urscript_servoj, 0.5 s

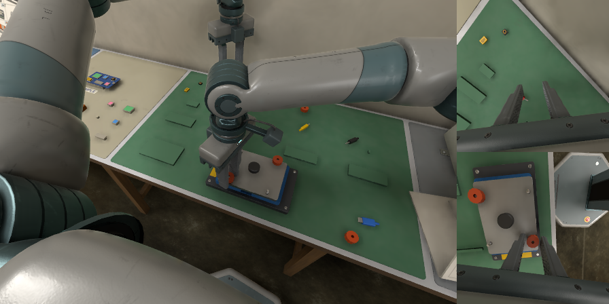R joints 97 -9 -95 109 95 -82 -146, 364 171 54, 0 0 -100, -99 12 0, 33. L joints 109 42 -115 79 106 -81 -88, 698 347 105, 0 0 -100, 86 -51 0, 43. Torso joints 578. Base. Camera 121 39 514, 54 30 -79, 48 -88 0
servoj([1.7002, -0.1553, -1.6639, 1.9087, 1.6504, -1.4229, -2.5429]) # right
rq_move(188) # right
servoj([1.9017, 0.7249, -2.0016, 1.3768, 1.8525, -1.4192, -1.5310]) # left
rq_move(169) # left
set_torso([0.578])
set_base([0.000, 0.000, 0.0000])

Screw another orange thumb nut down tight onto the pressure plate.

servoj([1.6993, -0.1568, -1.6630, 1.9059, 1.6517, -1.4250, -2.5692]) # right
rq_move(228) # right
set_base([0.000, 0.000, -0.0002])
